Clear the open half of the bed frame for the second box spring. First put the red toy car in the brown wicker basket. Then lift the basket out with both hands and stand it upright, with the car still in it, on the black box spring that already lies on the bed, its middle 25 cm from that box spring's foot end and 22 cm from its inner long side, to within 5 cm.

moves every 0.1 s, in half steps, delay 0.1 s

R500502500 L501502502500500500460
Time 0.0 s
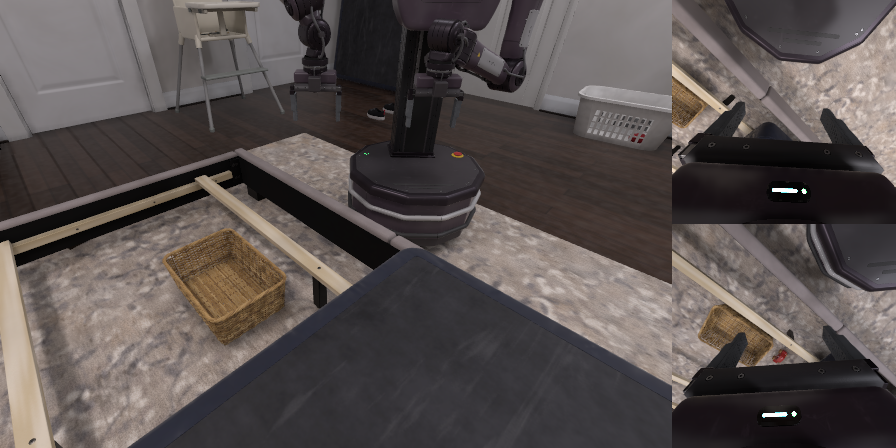C536 R490574491500600500600500497110e453488550 L568573477500600500600500497110e636551527

R502506480496504487500 L500498494495502504460
R500512448488508468500 L500490481489506505460
R499518415481512452500e513542523 L499484471483510507500
R498520392475516441500 L499480463478516511460
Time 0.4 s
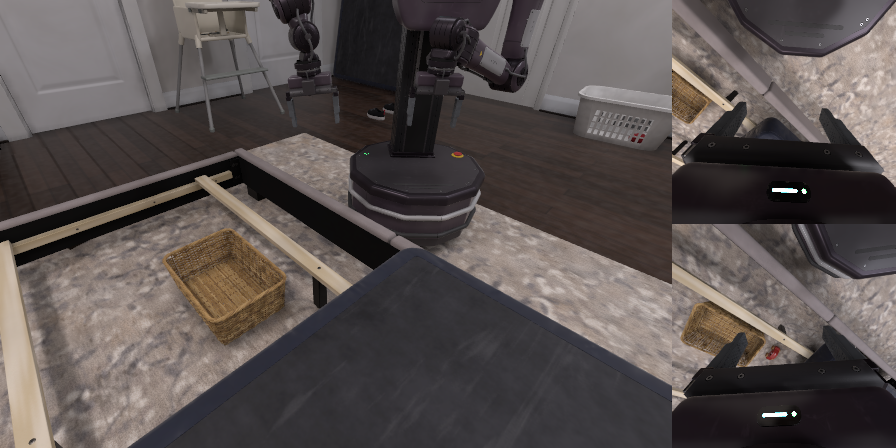C536 R490576480522597492597478492110e454493554 L568571473496600493600503493092e637551526

R497516390475516445500 L501480462476518510460
R494512401478512455500 L501482464477518507468
R495510409481512460500 L500482466479520507500
R492508421484510469500 L499482469481518506500
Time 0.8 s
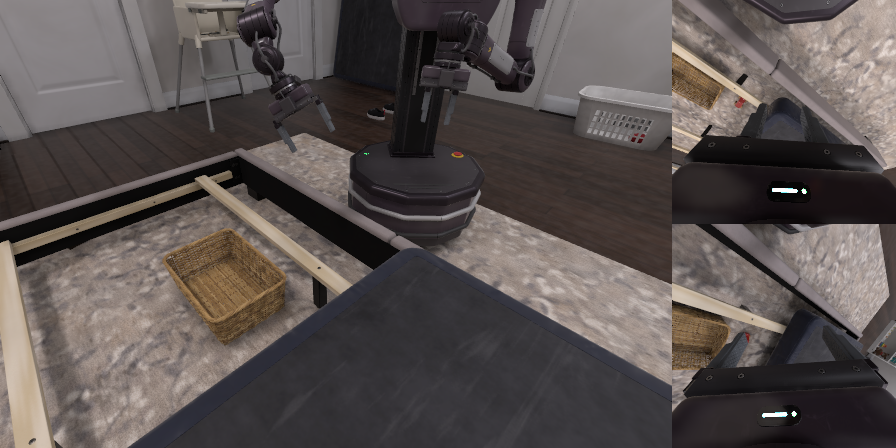C536 R488579457554580473581442489110e453494545 L568566464488597477597507477045e642551525

R487508433487508479500 L500484473482518503500
R489508438488508483500e511546469 L501484475482516503500
R491508438489506485500e523570472 L501484475482516503500
R490510426488506487500e532580454 L499480465477524501500
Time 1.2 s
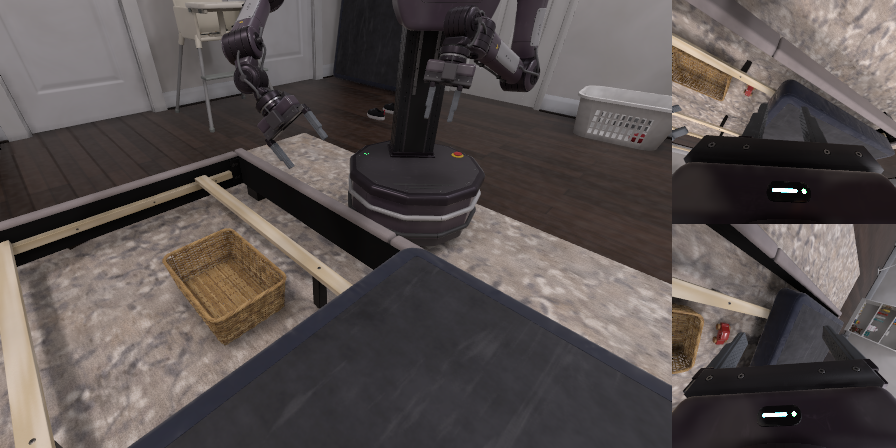C536 R486581443563568463570430491110e455503537 L567562458482592466593505464045e645551524

R486510408486506490500e537574430 L500472454472532498500
R486512395485502498500 L501464443465538494500
R482512388485500511500 L501458435457544490500
R476510390485496526500 L501454429453550485500
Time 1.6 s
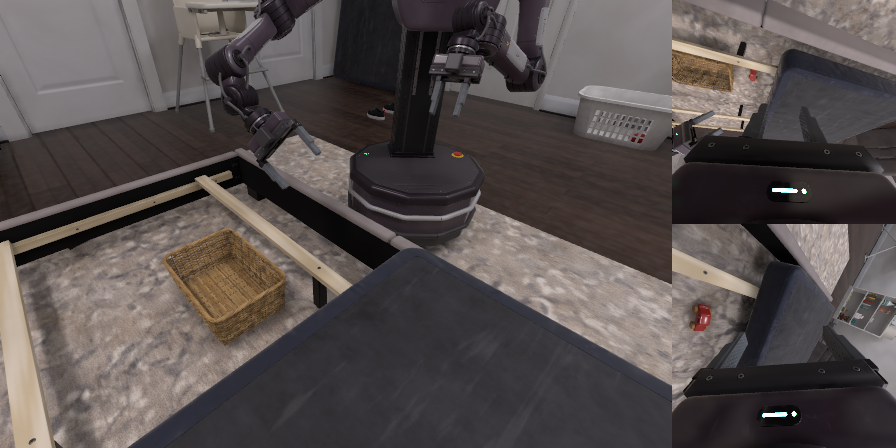C536 R483583420564562455569428498110e463515518 L567554445473582449578488439045e649550520

R475510399487490538500 L501452429454552481500
R475508412488484550500 L501454429454550474500
R476506424489478558500 L501454430453548471500
R476504436490472564500 L502454432454546466500
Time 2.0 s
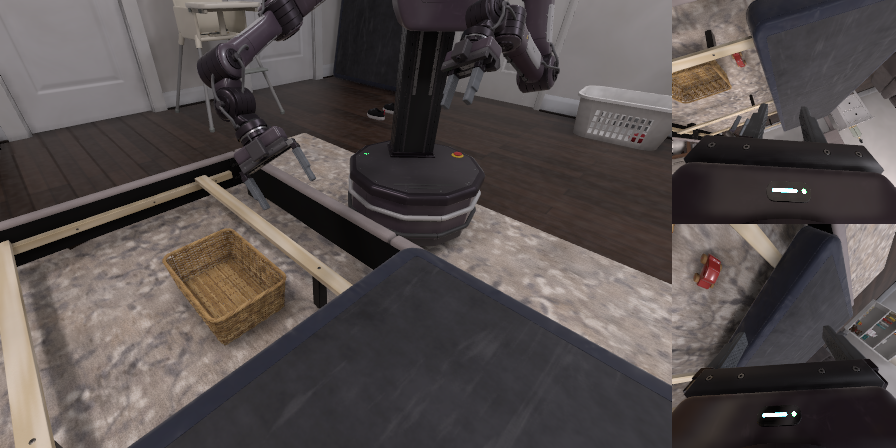C536 R478586400545577455589457515110e470510498 L567544429465567435544451425045e653547510

R480502448493468565500 L501456437458544465500
R483500457494464563500 L503458441459540462500
R483498465496460562500 L503460442461538462500
R485498471498456561500 L501462443462536459500
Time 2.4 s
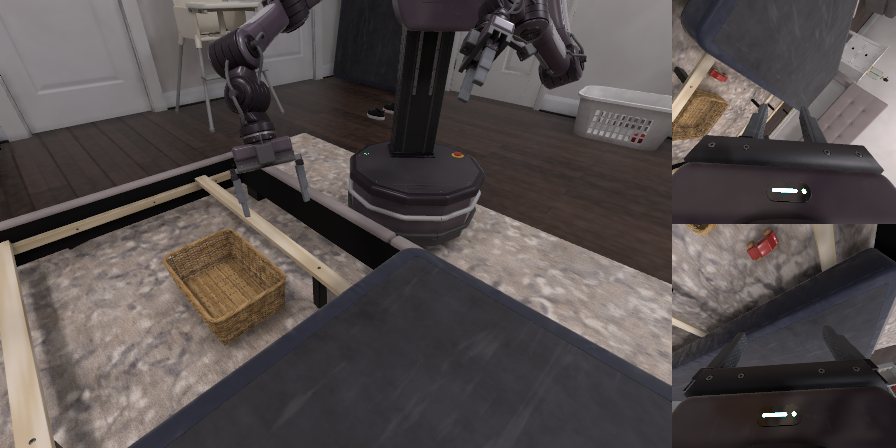C536 R473586389512591461588508546110e474505489 L568533413460555427497419441045e660538496

R488498476501454558500 L500464446464536459500
R488496483505454555500 L502464445464534457500
R490494486506452555500 L504464446465532456500
R492496488510448551500 L503464449467532454500
